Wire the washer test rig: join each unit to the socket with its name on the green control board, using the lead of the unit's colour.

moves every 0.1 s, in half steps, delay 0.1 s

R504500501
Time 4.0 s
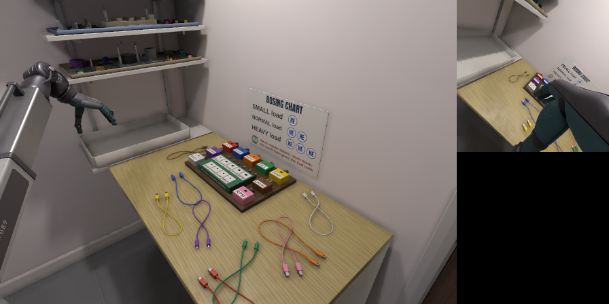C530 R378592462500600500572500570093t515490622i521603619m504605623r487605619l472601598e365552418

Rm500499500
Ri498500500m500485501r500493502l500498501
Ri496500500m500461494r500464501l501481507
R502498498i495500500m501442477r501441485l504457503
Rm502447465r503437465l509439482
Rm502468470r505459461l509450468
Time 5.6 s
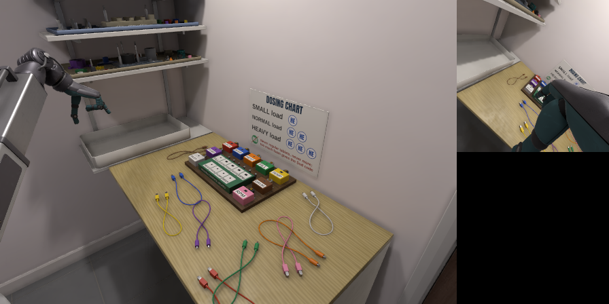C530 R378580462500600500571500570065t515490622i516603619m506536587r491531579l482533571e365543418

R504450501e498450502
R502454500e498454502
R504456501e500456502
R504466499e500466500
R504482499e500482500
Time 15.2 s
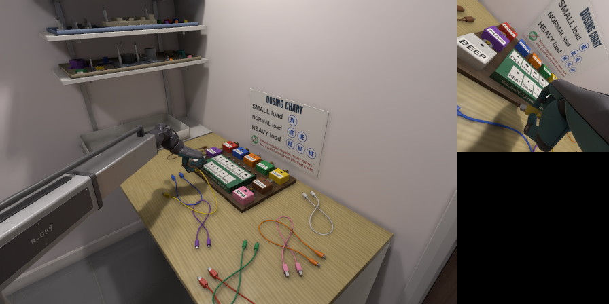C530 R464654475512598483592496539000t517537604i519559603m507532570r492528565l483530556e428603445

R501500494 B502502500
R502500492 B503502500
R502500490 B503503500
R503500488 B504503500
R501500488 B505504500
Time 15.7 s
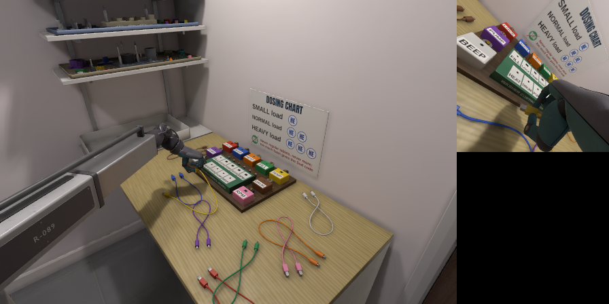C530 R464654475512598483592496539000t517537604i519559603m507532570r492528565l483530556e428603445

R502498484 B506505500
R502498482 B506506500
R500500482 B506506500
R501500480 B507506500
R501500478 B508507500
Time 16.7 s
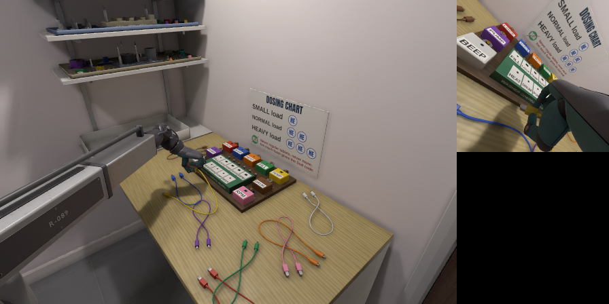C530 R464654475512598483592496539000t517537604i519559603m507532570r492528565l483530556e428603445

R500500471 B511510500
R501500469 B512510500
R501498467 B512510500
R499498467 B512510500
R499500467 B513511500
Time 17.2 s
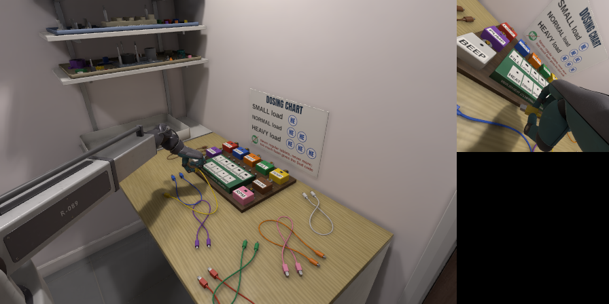C530 R464654475512598483592496539000t517537604i519559603m507532570r492528565l483530556e428603445

R500500465 B513511500
R500500465 B513511500
R498500463 B513512500
R498500463 B513512500
R500500465 B514512500
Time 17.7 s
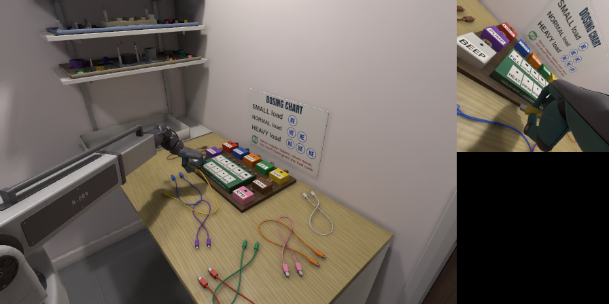C530 R464654474512598483592496539000t517537604i519559603m507532570r492528565l483530556e427603445

R500498465 B514512500
R500500465 B514512500
R498500463 B513511500
R500500463 B513511500
R500500465 B513511500
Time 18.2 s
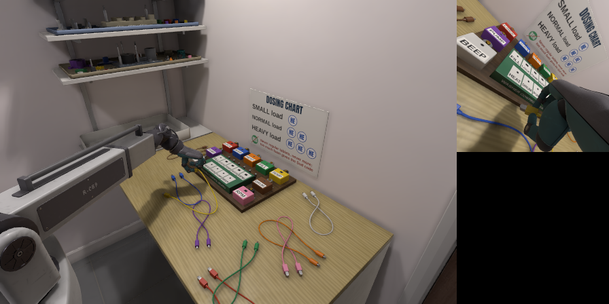C530 R464654474512598483592496539000t517537604i519559603m507532570r492528565l483530556e427603445

R500500465 B514512500
R500500465 B514512500
R501500467 B513511500
R502500466 B512511500
R500500465 B512510500
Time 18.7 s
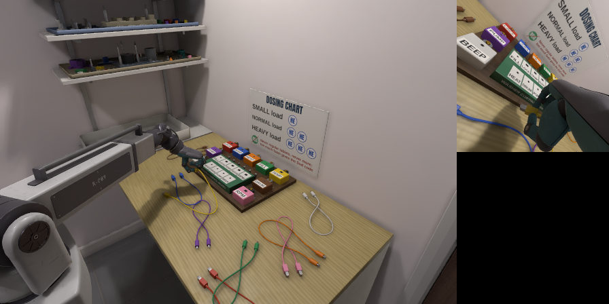C530 R464654475512598483592496539000t517537604i519559603m507532570r492528565l483530556e427602445

R499500469 B512510500
R501498469 B512510500
R500500471 B511510500
R498500473 B510509500
R500500473 B510509500
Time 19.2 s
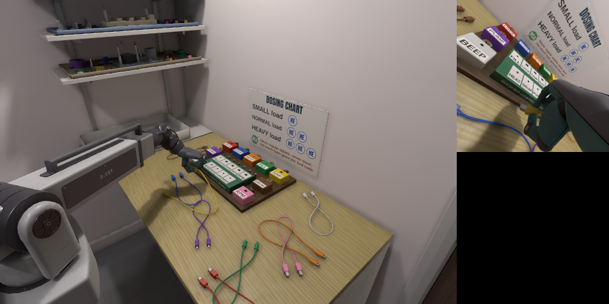C530 R464654475512598483592496539000t517537604i519559603m507532570r492528565l483530556e427602445

R501498476 B510508500
R501500478 B509508500
R501500478 B508507500
R501500480 B508507500
R501498480 B507506500
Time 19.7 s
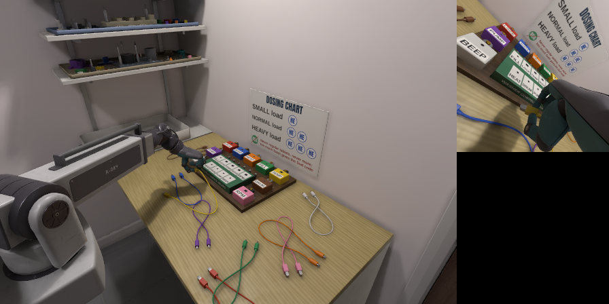C530 R464654475512598483592496539000t517537604i519559603m507532570r492528565l483530556e426602446

R502500482 B506506500
R502500484 B506505500
R501500486 B505504500
R503500488 B504503500
R502500490 B504503500
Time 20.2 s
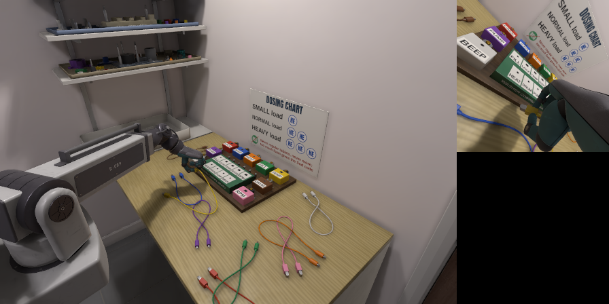C530 R464654475512598483592496539000t517537604i519559603m507532570r492528565l483530556e426602446

R502500492 B503503500
R501500494 B502502500
hold
B501501500
hold
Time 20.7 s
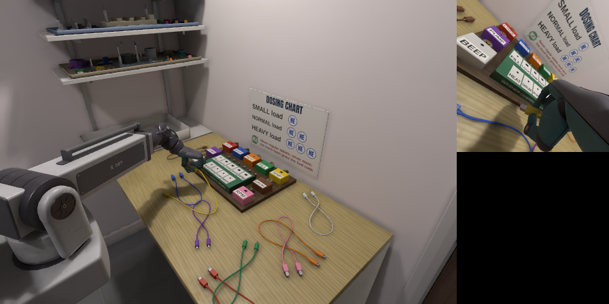C530 R464654475512598483592496539000t517537604i519559603m507532570r492528565l483530556e426602446

R502500500
hold
hold
R513498505496500499500t504524481i506478482
R526494512489500495500t505530474i507473475
R545490520481498492500t506531472i508473473
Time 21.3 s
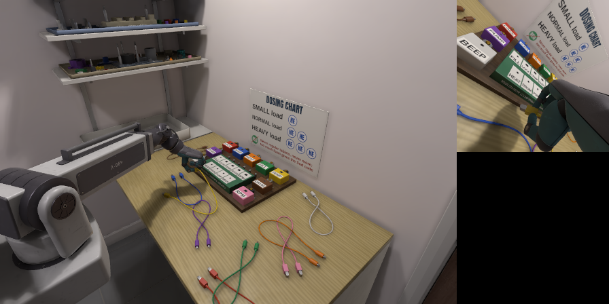C530 R464653475512598482592496539000t517537604i519559603m507532570r492528565l483530556e426602447

R557488528474496490500
R564488533470496489500i508472472
R566490536468496487500
R564490535469496485500
R564490535467496484500
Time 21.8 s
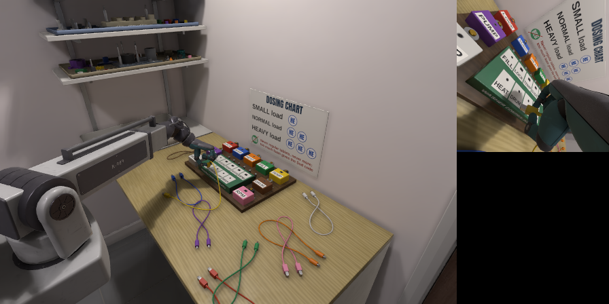C530 R478650481521589460591497542000t517538604i519560604m507532570r492528565l483530556e436602463

R564492533467496484500
R564492533468496487500
R564492533468496487500
R562492533469496485500
R555498529473496485500
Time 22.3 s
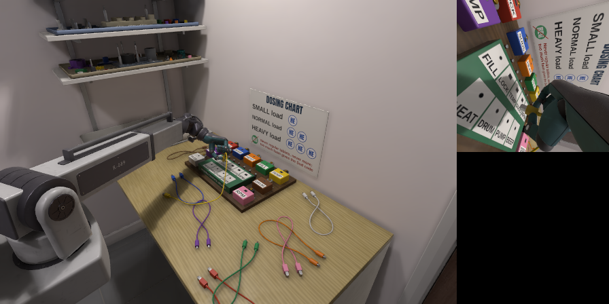C530 R495647489533570437589500546000t517538604i519560604m507532570r492528565l483530556e447606483

R548504525476496488500
R531516515485498494500
R517526506493498496500
R506524501
R502516500
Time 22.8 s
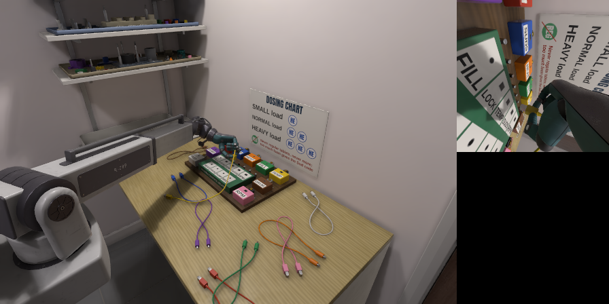C530 R506649494539555426588501547000t517538604i519560604m507532570r492528565l483530556e453614494

R500510500
R502504498
hold
R502500498
hold
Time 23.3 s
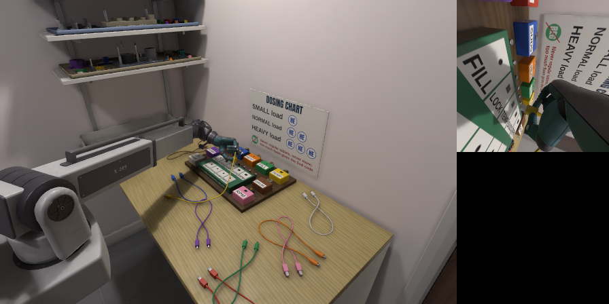C530 R506652494540555426588500548000t517538604i519560604m507532570r492528565l483530556e453617494

hold
R498504502
R493508503
R493512503500498500500
R493512503
R498512502
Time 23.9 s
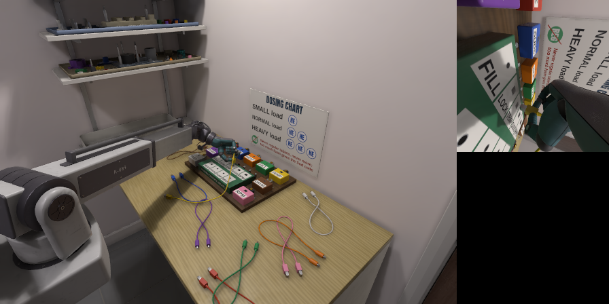C530 R504654495541554427587500549000t517538604i519560604m507532570r492528565l483530556e452618494

R500512500
R500510502
R499508504
R499508504
R499510504
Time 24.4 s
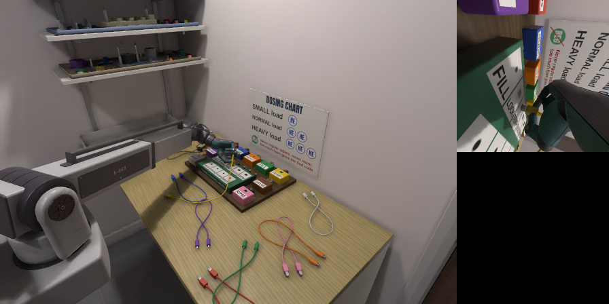C530 R504656496541554427587500549000t516538604i519560604m507532570r492528565l483530556e451620495

hold
R500506500
hold
hold
hold
hold
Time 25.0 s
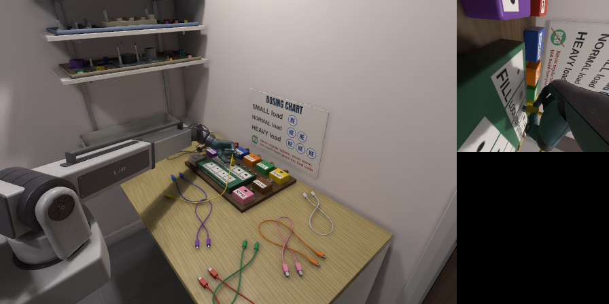C530 R503656496541554427587500549000t516539604i519561603m507532570r492528565l483530556e451621495

R502508500
R502512500
R500518500
R502520500
R502524498
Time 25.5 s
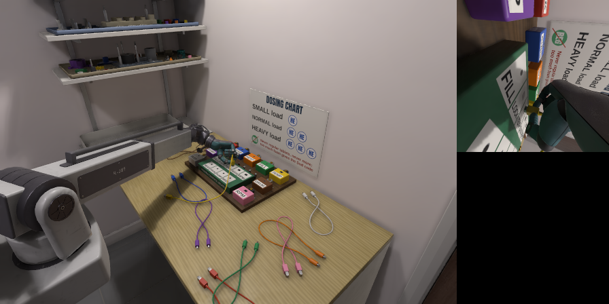C530 R503658496541554427587500549000t515539603i519561603m507532570r492528565l483530556e451622495

R502524498
hold
R504512499
R505506497
R505502497
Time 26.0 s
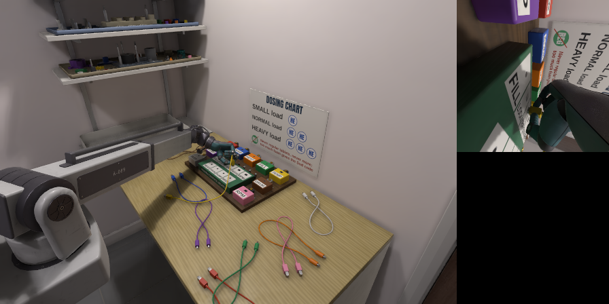C530 R503659496541555427587500549000t514539603i519561603m507532570r492528564l483530556e451624495

hold
hold
R502502498
hold
hold
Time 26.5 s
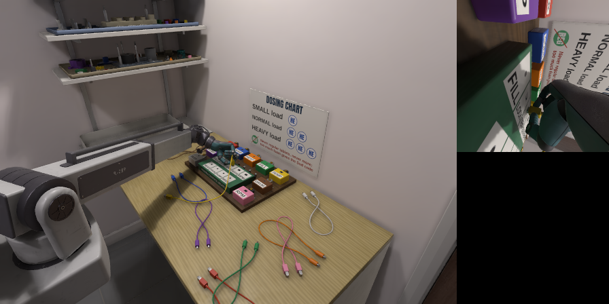C530 R503659496541555427587500549000t515539603i519561603m507532570r492528564l483530556e451623495

R505502497
R505504495
R505506495
R505510495
R505516495
R505520495
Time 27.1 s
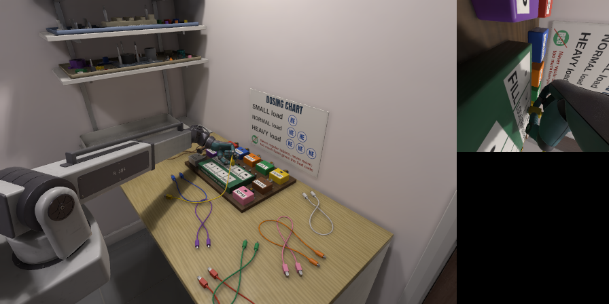C530 R503659496541555427587500549000t515539603i519561602m507532570r492528564l483530556e451623495

R505524495i508471474
R505526495
hold
hold
R505514497
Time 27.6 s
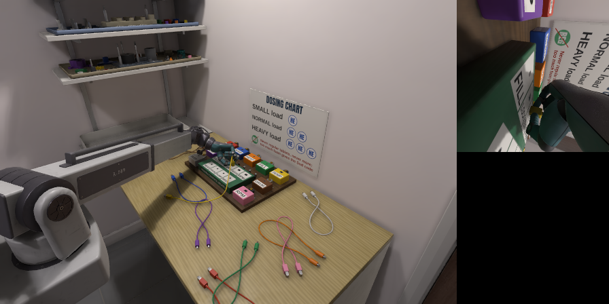C530 R503660496541555427587499549000t514539603i519561602m507532570r492528564l483530556e451625495

R505510497
R505508497
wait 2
Rt508527478i507473478m500500501r500501500l500500502
Rt505515490i503483491m500500505r500501504l500501505
Rt503498500i500498501m500502509r500501506l500501511
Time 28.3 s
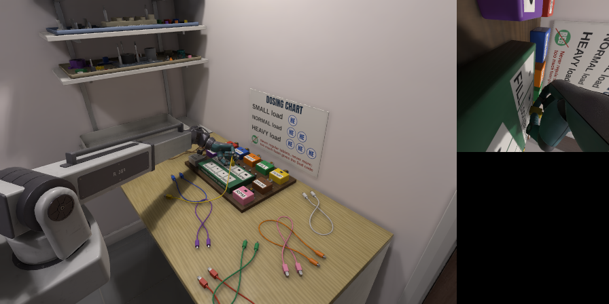C530 R503660496541555427587500549000t514539603i519561602m507532570r492529565l483530557e451624495

Rt503490501i499505503m500502510r499502512l500501508
Rt502489502i498507503m500503509r499502510
Rt502490501i498506502m500501505r499502508l500501502
Rt501497501i499506502m500502505l500501505
Rt501500500m499502506r500501503
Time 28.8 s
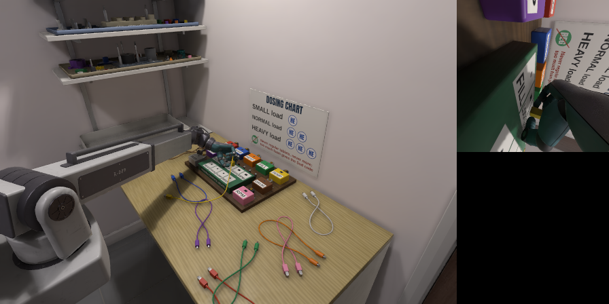C530 R503661496541555427587500549007t517528604i518566605m507534580r491531577l482532566e451625495

R503504497i499500500m499503508r500501501
R502500500t501506498i501492497m499501504r500499497l500500499
R498496508t501511495i502486493m500500499r500499496l501499496
R492488517t501514494i503485492m500498496r500499496
R481476520t499497502i499504502m500501503r500500501l500501502
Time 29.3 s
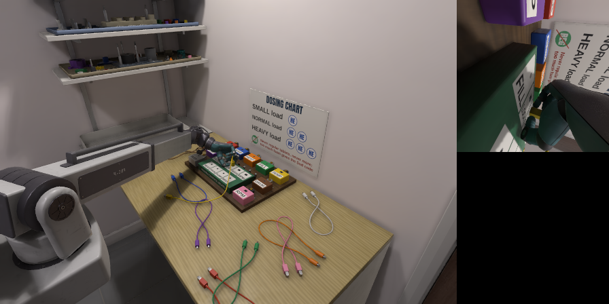C530 R503660497541554427587500549001t518532603i518563603m506535584r491531577l482532568e450624496

R470464522t499492503i498509504m500501503l499501503
R463458518i498510505
R461456516m500501502l500500502
R466462513
R478474507
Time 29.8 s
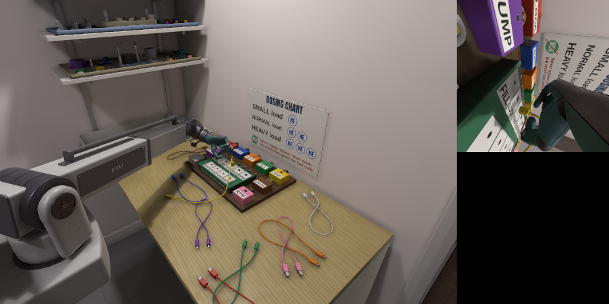C530 R495651502541555427587500549007t517529604i518566605m506536585r491531578l482532569e444616500

R489484504
Rr500500499
hold
hold
B497502500
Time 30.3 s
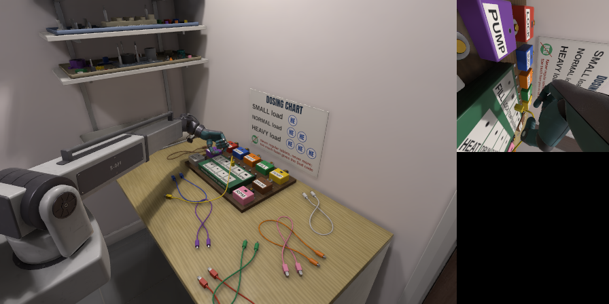C530 R491647503541555427587500549007t517529604i518566605m506536587r491531579l482532570e441613501

B489506500
B477513500
B465519501
B457523501
B453525501
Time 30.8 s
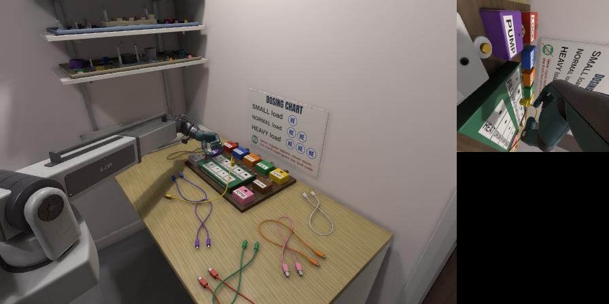C530 R482648501540555427587501549007t517529604i518566605m506536587r491531579l482532570e431613499

B453526500
R502500498 B456524501
B464520501
B474514501
B486508500
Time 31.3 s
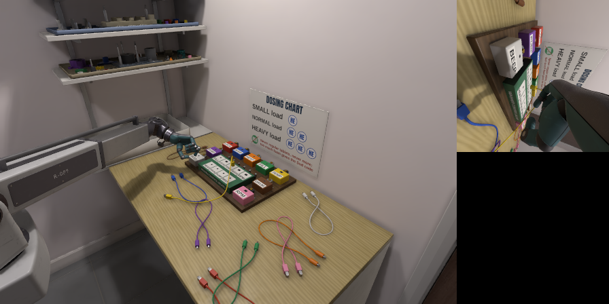C530 R455647494541554427587500549008t517529604i518566605m506536587r491531579l482532570e405613492

hold
hold
hold
hold
hold
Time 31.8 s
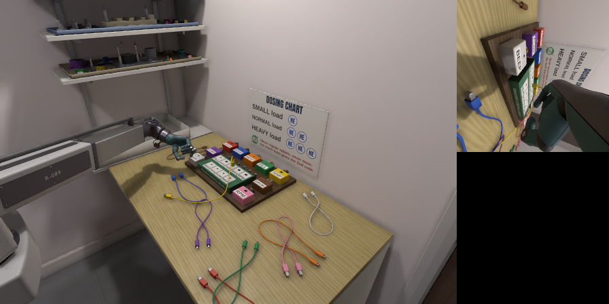C530 R453647493541555427587501549008t517529604i518566605m506536587r491531579l482532570e402613491

hold
hold
R501500494503498505500
R498502489506496510500
R498502481513492515500
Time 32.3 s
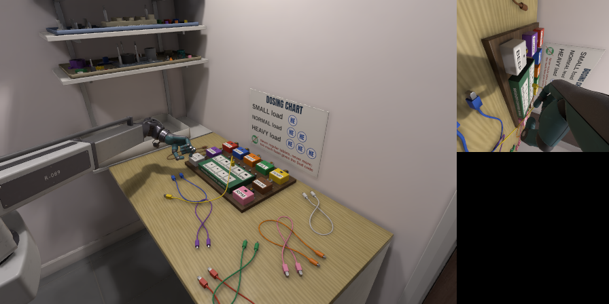C530 R452647493541555427587501549008t517529604i518566605m506536587r491531579l482532570e402613490

R498504475518490521500
R497506469521488525500
R495506466522488528500
R495506466522488530500
R495506466522488530500
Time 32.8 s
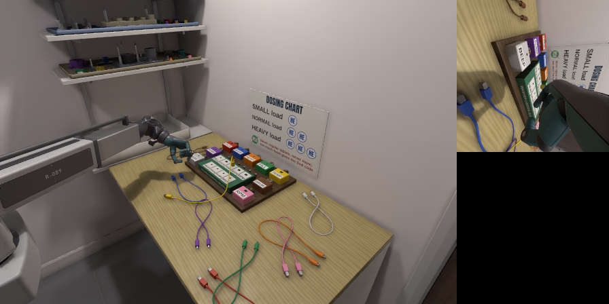C530 R450649487535573441581508558008t517529604i518566605m506536587r491531579l482532570e404605475

R495506466524486528500
R497506467524486528500
R497506467522488528500
R497508467522488528500
R497508467522488530500
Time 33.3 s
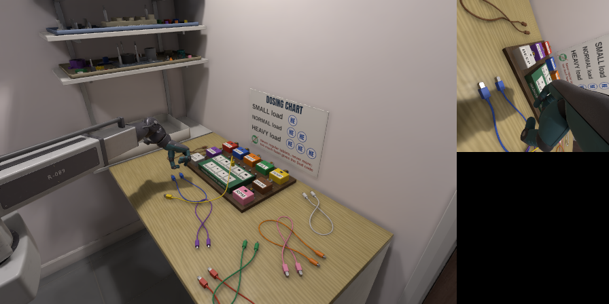C530 R448652479520590461570514570008t517529604i518566605m506536587r491531579l482532570e410599454

R497508467522486530500
R497508467522486528500
R497510467522488528500
R497510467522488530500
R499510467522488530500
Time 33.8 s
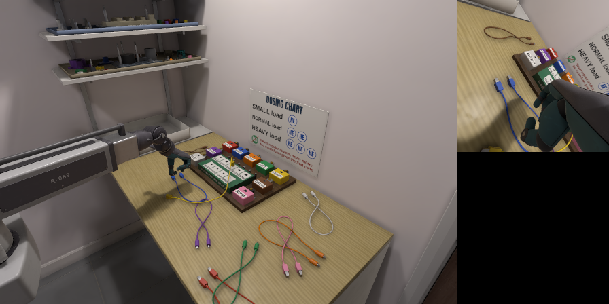C530 R446654471500598482557515580008t517529604i518566605m506536587r491531579l482532570e419598435

R499510467522488530500
R497510467522488528500
R497512467522486528500
R497512469522486530500
R499512469522488530500
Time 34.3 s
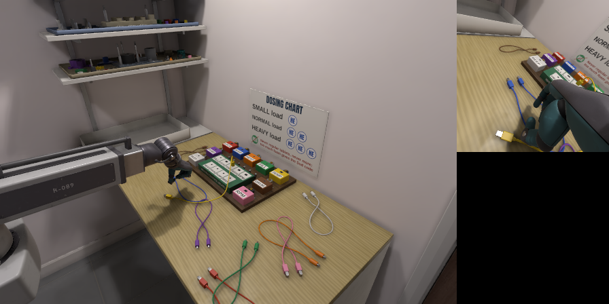C530 R444657463477597500544510589008t517529604i518566605m506536587r491531579l482532570e430603419

R499512469522488528500
R498514473521488525500
R498518475517490524500
R500528484511494517500
R502536490506496510500
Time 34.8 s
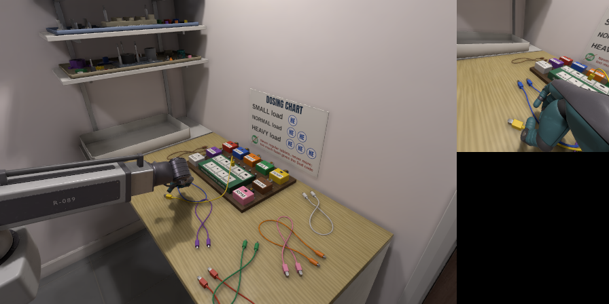C530 R442660456454587514532502595008t517529604i518566605m506536587r491531578l482532570e440613407

R501534496
R502524498
R502514500500500500500
hold
hold
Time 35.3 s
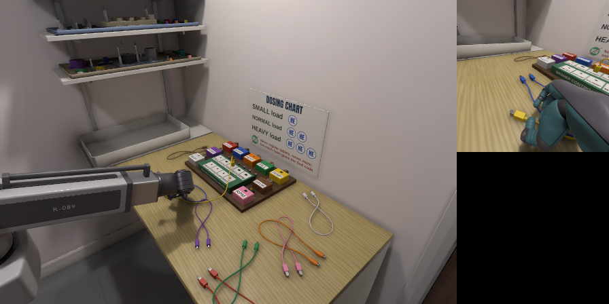C530 R441667455450585516531500595008t517529604i518566605m506536587r491531578l482532570e442620405

hold
R493504503
R484510507
R475518509
R473524508
R480526506
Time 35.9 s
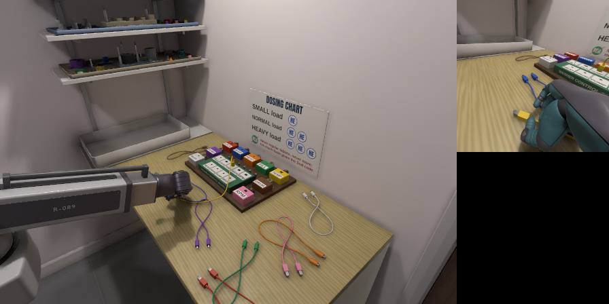C530 R438669456450585516531500595008t517529604i518566605m506536587r491531578l482532570e439621406

R491524504
R498520502
R500514500
hold
R502504500
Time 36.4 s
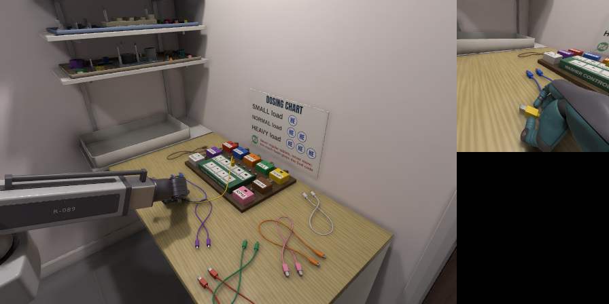C530 R435675457450585516531500595008t517529604i518566605m506536587r491531579l482532570e437626407

Rt500501501i500498500
Rt501505500i501495499
hold
Rt500504500i501495499
Ri501495499
